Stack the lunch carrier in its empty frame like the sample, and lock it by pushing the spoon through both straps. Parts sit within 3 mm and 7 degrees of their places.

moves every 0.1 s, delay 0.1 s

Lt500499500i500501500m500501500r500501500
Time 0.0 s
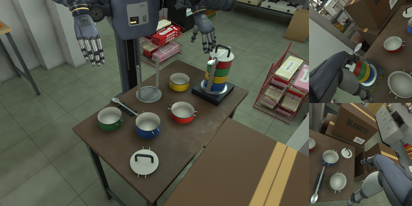C543 R443600423500600500544500410096t515488623i521606624m504606625r487607622l472604602e364549488 L551622482500600500456500590096t515512623i521394624m504394625r487393622l472396602e599597556

L495502495500502500500t500491501i500509501m500509500r500509500l500507504
L486505486499505500500t500488501i500513501m500512500r500512500l500509505
L476510476499509499500t500485501i500514501m500512500r500512500l501509504
L469515468498513499500t500487500i500512500m500512500r500512500l501510504
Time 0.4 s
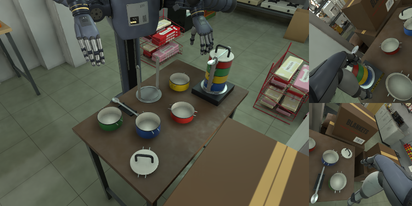C543 R444600423500600500544500410096t515488623i521606624m504606625r487607622l472604602e364549488 L546624476500600499463501593078t515500624i521408626m504405625r488405622l472404607e596599550

L465518465498516499500t500488500i500511500m500512500r500512500l500508502
L466519465498518500500t500487500i500511500m500512500r500512500l500513501
L468520467497519500500t500488500i500511500m500512500r500512500l500512500e486510476
L469520469497519500500t500490500i500512500m500512500r500512500l500512500
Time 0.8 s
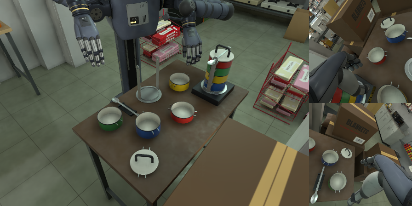C543 R443600423500600500544500410096t515488623i521606624m504606625r487607622l472604602e364549488 L532632461501600496487504599047t515484625i521422626m504421625r488421622l473420609e590603537

L471519470497519500500t500491500i500506500m500512500r500512500l500507500
L472519470497519501500t500496500i500506500m500505500r500505500l500505500
L473519470496518501500t500497500i500504500m500504500r500504500l500505500
L473520470496518501500t500500499i500502500m500501500
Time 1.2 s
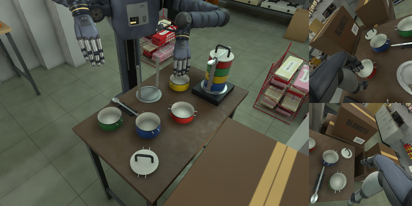C543 R443600423500600500544500410096t515488623i521606624m504606625r487607622l472604602e364549488 L520640448499600492514508599030t515476625i521431626m504431625r488431622l472428609e584609529

L474521469497519501500t500491498i500505499m500504499l500502500
L474522469497519501500t500498500i500501500m500501500
L474523467497519501500t500494499i500504499m500502499e477509480
L473524466497519501500t500502501i500498500m500499500
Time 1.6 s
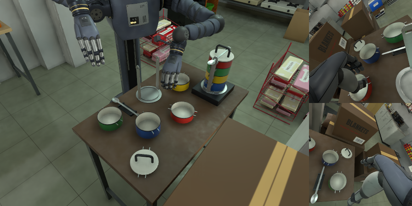C543 R444600423500600500544500410096t515488623i521606624m504606625r487607622l472604602e364549488 L508650435495599490541511591023t515472624i521434625m504434625r488432622l472430609e575614520

L473525464497518502500t500502501
L473527463498517502500
L477524466498514502500
L482519474498510501500
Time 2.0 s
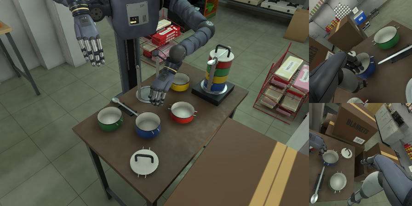C543 R443600423500600500544500410096t515488623i521606624m504606625r487607622l472604602e364549488 L497661419491599489561514578026t515474625i521433625m504433625r488432622l472430609e559619510

L489511484498505501500
L496504494
L500501499
hold
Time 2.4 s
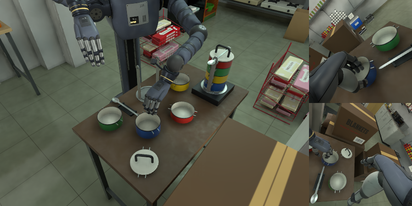C543 R443600423500600500544500410096t515488623i521606624m504606625r487607622l472604602e364549488 L494664415490599488565516575026t515474625i521433625m504433625r488432622l472430609e554620507

hold
L500503499
L501510499
L501516500
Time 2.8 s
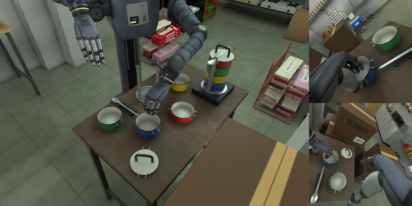C543 R443600423500600500544500410096t515488623i521606624m504606625r487607622l472604602e364549488 L494666415489599488565516575026t515474625i521433625m504433625r488432622l472430609e553621508

L501520500
L500520500
L500519500
L500513500
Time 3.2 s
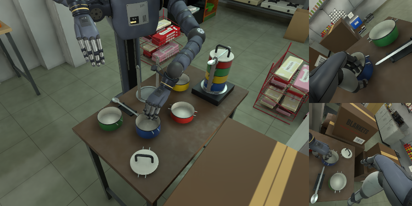C543 R443600423500600500544500410096t515488623i521606624m504606625r487607622l472604602e364549488 L494674415489599488565516575026t515474625i521433625m504433625r488432622l472430609e551626508

hold
L500500500
hold
Lt500498500r500501500l500501500
Lt500494500i500504500m500504500r500505500l500505500
Lr500505500
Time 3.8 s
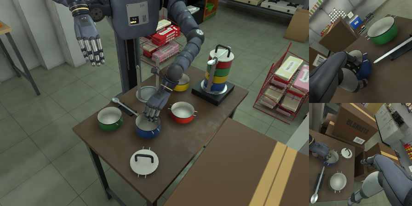C543 R443600423500600500544500410096t515488623i521606624m504606625r487607622l472604602e364549488 L494675415489599488565516575023t515471625i521433625m504434625r488434622l472432609e551626508

Lt500495500i500505500m500504500r500505500l500505500
Lt500495500i500505500m500504500r500505500l500505500
Lt500495500i500505500m500504500r500505500l500505500
Lt500495500i500505500m500504500r500505500l500505500
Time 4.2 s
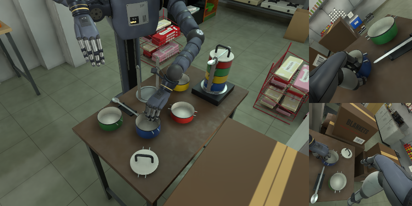C543 R443600423500600500544500410096t515488623i521606624m504606625r487607622l472604602e364549488 L494675415489599488565516575012t515466625i521439625m504438625r488440622l472438609e551626508

Lt500495500i500505500m500504500r500505500l500505500
Lt500495500i500501500m500504500r500505500l500505500
Lt500500499m500504500r500505500l500505500
Li500499499m500505500l500503500
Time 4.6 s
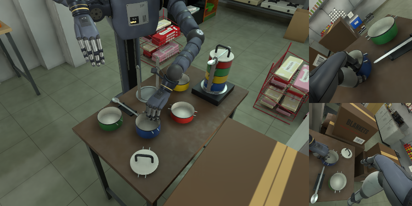C543 R443600423500600500544500410096t515488623i521606624m504606625r487607622l472604602e364549488 L495675415489599488565516575004t515462625i521441626m504444625r488447622l472444609e551626508

Lm500505500l501500500
Lt500498500i500501500m500499500l501501500
Lt501484495i500509498m500501498
Lt502478491i499512496m500503497
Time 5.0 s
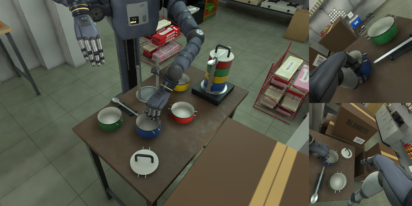C543 R443600423500600500544500410096t515488623i521606624m504606625r487607622l472604602e364549488 L495675415489599488565516575003t516462624i521441625m504447625r488449622l473445610e551626508

L500491500t502478490i499513495l500502499
L500476500t502476488i499516493m500504498l500503499e508485498
L500460501499495499500t501474487i499518492m501505498l501504499
L501450502500487499500t501472486i499520491m501505498
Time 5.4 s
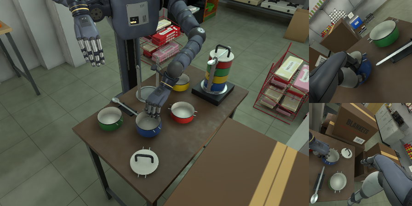C543 R443600423500600500544500410096t515488623i521606624m504606625r487607622l472604602e364549488 L495667415490599488563516576000t517457623i520442625m504449623r488449622l472446609e554621508

L501447503500483500500t501470484i500521490m500506497
L502449503499481500500t502468481i502524489m500508496
L504454505499481500500t501468479i503526487m501509495l500501499
L506457507500481500500t500468480i503527487m501510495r500501500l500502499
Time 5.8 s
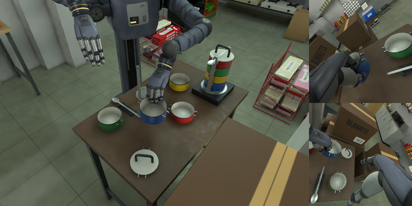C543 R443600423500600500544500410096t515488623i521606624m504606625r487607622l472604602e364549488 L496645416494599485541516590000t520454622i518442625m504449623r488449622l474448609e559610507

L510462510500480500500
L513465513500480500500t497468480i499526487l498502499e509479503
L516471517500481500500e511481505
L520476519500481500500t495468480e512483506
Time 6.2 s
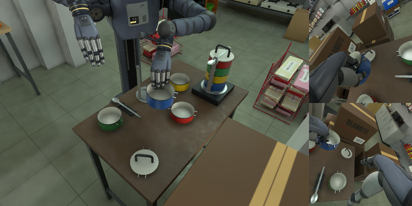C543 R443600423500600500544500410096t515488623i521606624m504606625r487607622l472604602e364548488 L501630422499599484514516598000t521454622i521442625m503450623r488450622l474448608e563601509

L521482522500481499500
L522484523500481499500
L520484524500481499500
L519485525500481499500t494468480l498502500
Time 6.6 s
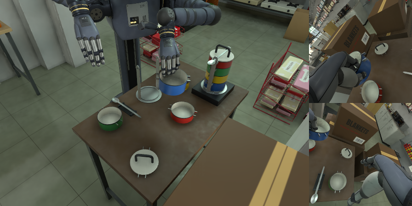C543 R444600423500600500544500410096t515488623i521606624m504606625r487607622l472604602e364549488 L510623431504599484486517598000t521454622i521442625m503450623r488450622l474448608e568596512

L517484525500481500500
L516483525500481500500t493468480m502509494
L513482526501481499500e500484501
L511480527501481499500t492468480i499527486e499479501
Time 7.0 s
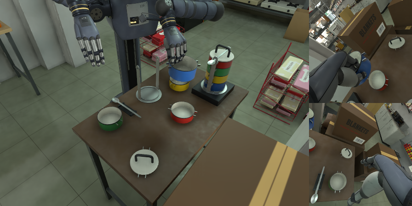C543 R444600423500600500544500410096t515488623i521606624m504606625r487607622l472604602e364549488 L517616442508599485459517590000t521454622i521442625m506450623r488450622l474448609e570591514

L508478527501481499500e497469502
L506477527501481499500e496461504
L503477528501481499500t491469480i499527486m499509495e491457504
L500476529501481500500e488456505
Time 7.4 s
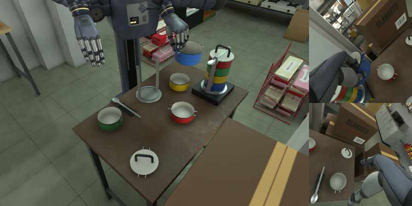C543 R444600423500600500544500410096t515488623i521606624m504606625r487607622l472604602e364549488 L520607454513598488436517575000t521454622i520442625m506450623r488450622l474448609e569577515

L496477531501481500500e485453508
L492478532501481499500e479445512
L487485533501481499500l500502499e474445514
L483494533501482500500e471454512
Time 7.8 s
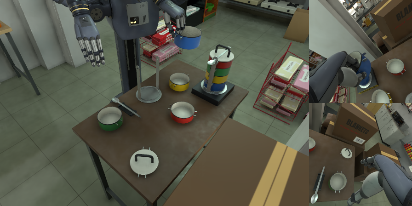C543 R444600423500600500544500410096t515488623i521606624m504606625r487607622l472604602e364549488 L517598467516598492418518554000t521455622i521442625m505450623r488450622l474448609e561555520

L483512528501483500500e470467506
L486530519502483500500e467476500
L491536511502486500500e470484497
L495529504501490500500e476490497
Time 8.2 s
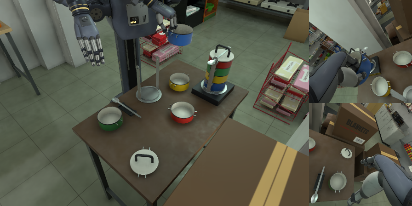C543 R443600423500600500544500410096t515488623i521606624m504606625r487607622l472604602e364549488 L511608476517598497407517534000t521455622i521442625m505450623r488450622l474448609e548544521

L498517501500494500500e486495498
L500507501e494498499
hold
hold
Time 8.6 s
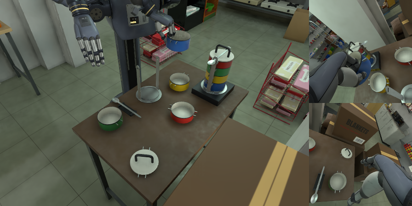C543 R443600423500600500544500410096t515488623i521606624m504606625r487607622l472604602e364549488 L511613477517598498406517528000t521455622i521442625m505450623r488450622l474448609e545543520

hold
R500497500 L500497500
R500490500e500491500 L500490500e499490500
R500481501e500482500 L500481500e499481500
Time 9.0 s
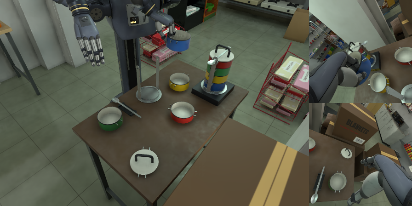C543 R444598423500600500544500410096t515488623i521606624m504606625r487607622l472604602e364547488 L511611476517598498406517529000t521455622i521442625m505450623r488450622l474448609e545542521

R500476501e500477500 L500475501e499477500
R500475501e500477501 L500474501e500477501
R500476500e500478501 L500475500e499477501
R500481500e500479500 L500481500e499480499
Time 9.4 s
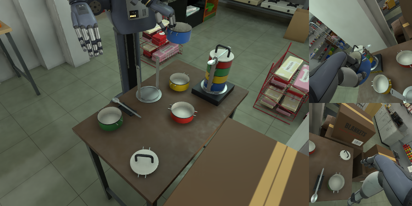C543 R444588423500600500544500410096t515488623i521606624m504606625r487607622l472604602e364538488 L511600477517598498406517529000t521455622i521442625m505450623r488450622l474448609e545532521

R500489500e499485499 L500489500e499486497
hold
hold
hold
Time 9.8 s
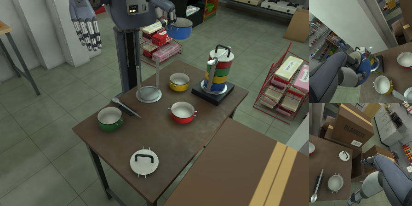C543 R443585423500600500544500410096t515488623i521606624m504606625r487607622l472604602e364534488 L511598476517598498406517529000t521455622i521442625m505450623r488450622l474448609e545528520

hold
L500499501
B500500495
B500500482
R499500500 B500500464
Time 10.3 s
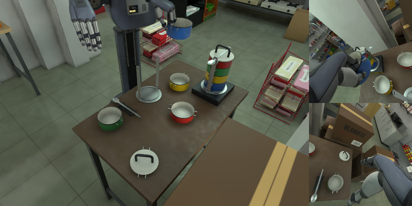C543 R442585423500600500543500410096t515488623i521606624m504606625r487607622l472604602e363534489 L510598476517598498406517530000t521455622i521442625m505450623r488450622l474448609e544528519

R497500500 L498499500 B500500448
L496499500t491468480i498526487m499510494l500502499 B500500438
R497500501 B500500433
Lm501511493 B500500434
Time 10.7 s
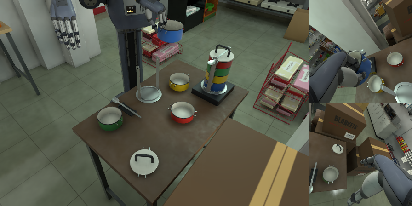C543 R419585427500600500529500404096t515488623i521606624m504606625r487607622l472604602e350534508 L495598469517598495412517544000t521455622i521442625m502450623r488450622l475447609e534528505

B500500440
B500500451
R502499500 Lm499509495l499501500 B500500466
L502499500m498508495 B500500484
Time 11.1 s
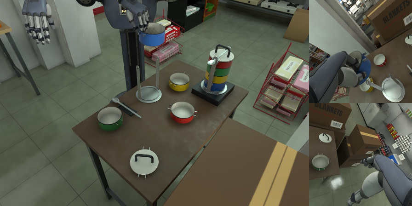C543 R396585437500600500512500401096t515488623i521606624m504606625r487607622l472604602e342534525 L478598465516598492420517558000t521455622i521443625m507450623r488450622l475448608e523528495

R503499499
hold
L502500500
hold
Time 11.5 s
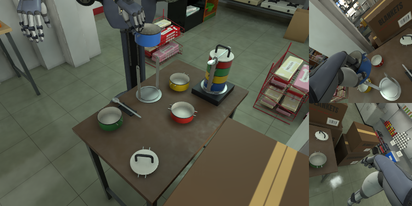C543 R395585437500600500511500401096t515488623i521606624m504606625r487607622l472604602e342534525 L477598465515598492421517559000t521455622i521443625m506449623r488450622l475447609e523528495

hold
hold
hold
Li498525487m499510494l500503499
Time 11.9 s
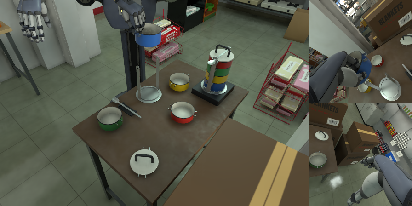C543 R395585437500600500511500401096t515488623i521606624m504606625r487607622l472604602e342534525 L476598465516598492421517559000t521455622i521443625m506449623r488450622l475447609e523528495

hold
hold
L498506501500502497500i499526487l500501499e491497502
L496513502500503495500e484498501
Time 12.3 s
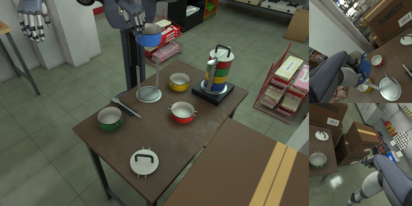C543 R395585437500600500511500401096t515488623i521606624m504606625r487607622l472604602e342534525 L477598465516598492421517559000t521455622i520443625m506450623r488450622l475448609e522528495

L496514502500502496500
L498511501500501498500
L500509500l499500500
L501509500e500510492
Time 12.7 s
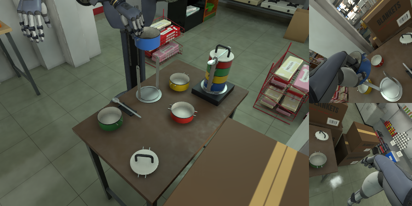C543 R395585437500600500511500401096t515488623i521606624m504606625r487607622l472604602e342534525 L475604465520598492424521561000t521455622i520443625m506450623r488450622l475447608e518529494

L501509500e502514490
L500509500e502514490
L500509500e501512491
L500509500e500512492
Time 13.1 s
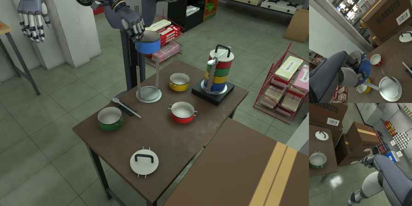C543 R395585437500600500511500401096t515488623i521606624m504606625r487607622l472604602e342534525 L476608465520598492424521561000t521455622i520443625m506450623r488450622l475446608e519535490

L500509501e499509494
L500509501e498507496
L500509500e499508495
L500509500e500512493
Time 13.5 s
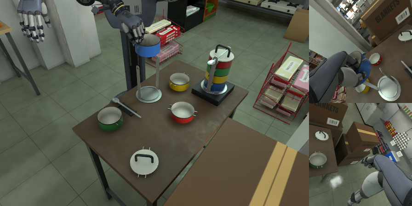C543 R395585437500600500511500401096t515488623i521606624m504606625r487607622l472604602e342534525 L476612465520598492424521561000t521455622i520443625m506450623r488450622l475446608e519539487

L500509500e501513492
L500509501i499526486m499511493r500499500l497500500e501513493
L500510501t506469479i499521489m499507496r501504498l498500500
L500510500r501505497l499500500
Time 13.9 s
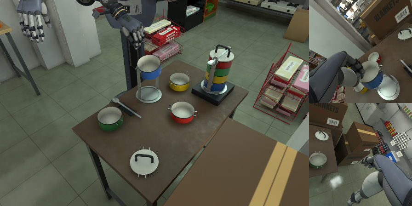C543 R395585437500600500511500401096t515488623i521606624m504606625r487607622l472604602e342534525 L475616466520598492424521561000t514450620i521445624m504451622r488449622l473447608e519544484

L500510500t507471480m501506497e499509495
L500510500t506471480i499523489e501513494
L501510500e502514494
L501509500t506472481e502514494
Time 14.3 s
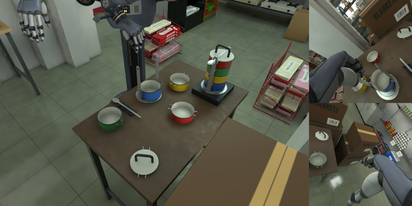C543 R395585437500600500511500401096t515488623i521606624m504606625r487607622l472604602e342534525 L475620465520598492424521561000t515448619i521443625m504451622r489454619l473447608e519547483

L500509500t504479487i498520491m501504498r500499501e501514494
L500510501t503487491i499515494m501502499r500498501e501515494
L500512500t501495496i499510497m501500501l500499501e500514495
L500515500t500502500i498505499m500498502r499497501e501519494
